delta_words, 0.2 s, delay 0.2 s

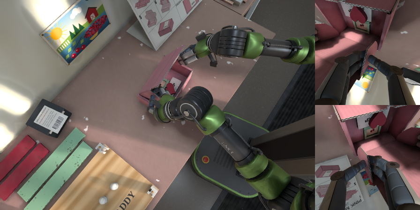R 64 680 421, -73 68 3, -39 -38 -83, 0, tips 0 -10 143, 12 4 145, -12 4 146. L -36 680 263, -35 68 65, -58 39 -72, 0, tips 0 8 143, 12 -5 145, -12 -6 146. Base. Camera 826, -3 95 32, 100 3 0

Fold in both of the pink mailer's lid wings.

R right 16 down 31 near 11 tipaway 10 tipleft 17t500518491i500483491m500481489 L right 16 down 31 near 10 tipaway 11 tipleft 16t500481489i500517491m500519490 B500500500
